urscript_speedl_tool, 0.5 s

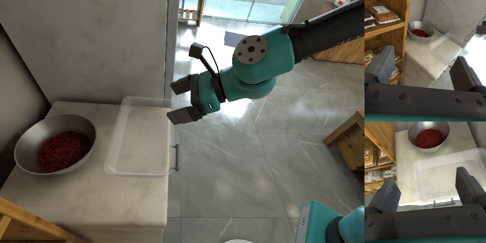R 18 320 335, -85 52 4, 3 -2 100, 94. L -9 273 -127, -61 16 78, 78 -8 63, 94. Camera 656, 8 76 65, 99 -10 0

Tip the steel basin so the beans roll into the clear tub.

speedl(in_tool([-0.008, -0.053, 0.220, 0.26, -0.16, -0.51]), a=5) # right
rq_move(0) # right
speedl(in_tool([0.000, 0.000, 0.000, 0.00, 0.00, 0.00]), a=5) # left
rq_move(0) # left
